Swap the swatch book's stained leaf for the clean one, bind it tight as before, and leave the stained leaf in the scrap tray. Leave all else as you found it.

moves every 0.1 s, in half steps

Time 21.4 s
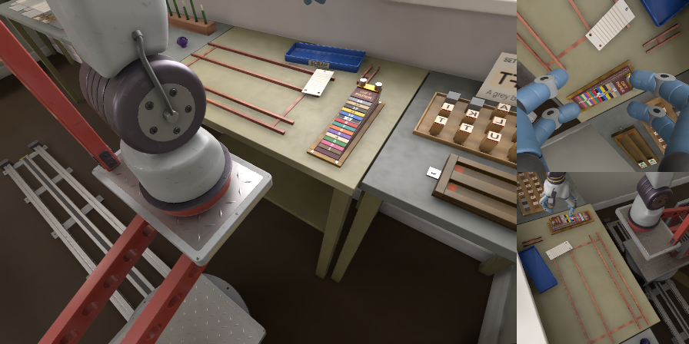C552 R535546394499600500597501526058t518458644i518532633m482533633r482468633e475440336

R513518477500610500500t500509489i500491496m500490496r500509496
R513520482500608500500t500509488i500490499m500490499r500510499
R513524485500608500500t500509492i500495500m500495500r500505500
R514526487500608500500t500508496i500495500m500495500r500505500
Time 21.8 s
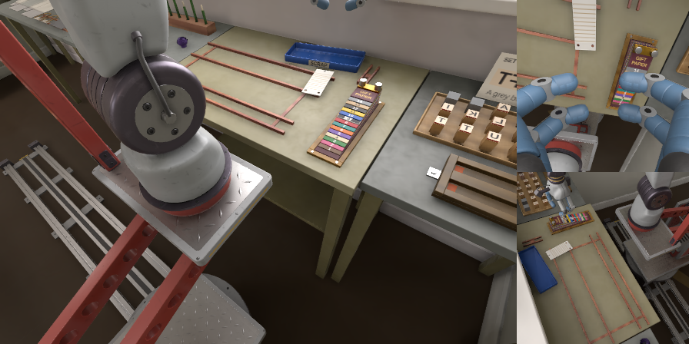C552 R538550391499600500587501450037t518470631i518523631m482523631r482477631e477441337

R517530491500610500500t500507499
R518534492500610500500t500506500
R522540494498608499500t500506500
R524544495498608499500t500504499i500496498m500496498r500504498
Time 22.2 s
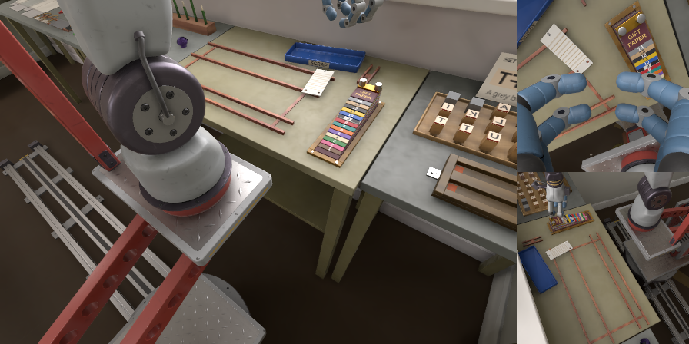C552 R541556389500600500536500407027t518478631i518521631m482521631r482479631e482442339

R527550497500608500500t500499500i500499500m500499500r500501500
R530552496501608498500t500499500i500498500m500498500r500502500
R531554497501604498500t500501501i500501501m500501501r500499501
R530552496501594498500m500501500
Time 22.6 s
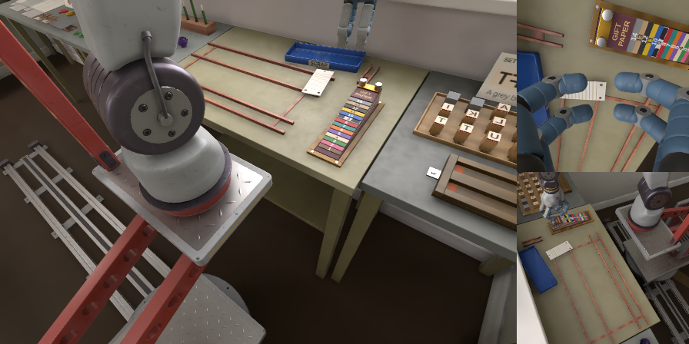C552 R547567389500600500461500408025t518478631i518519630m482519630r482481630e490445344

R525540496500572500500
R516526495500548500500i500501500r500499500
R508512498500524500500
hold
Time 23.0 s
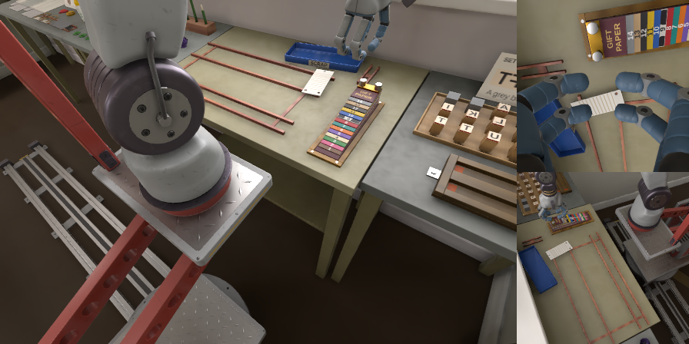C552 R551573388500600500429500429024t518480631i518520631m482520630r482480631e495448347

R500500500
hold
R499502502
R502514501
R504532500
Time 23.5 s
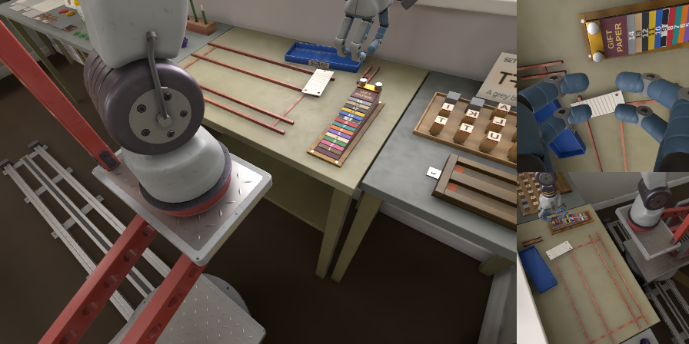C552 R552575388500600500429500429024t518480631i518520631m482520630r482480631e496448347

R507552499
R508562502501502498500
R508556502
R506542501
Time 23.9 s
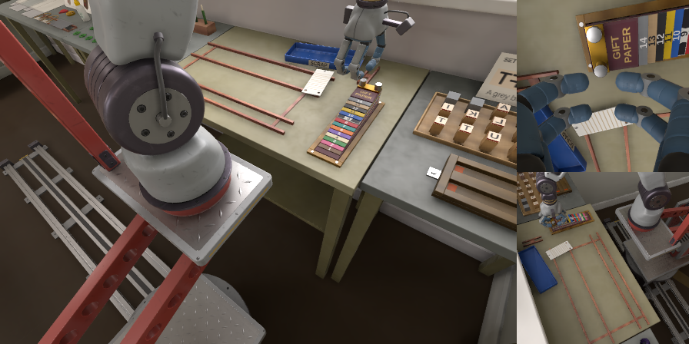C552 R553587388500600500429500430024t518480631i518520631m482520630r482480631e503452352

R504522500
hold
hold
R500506500
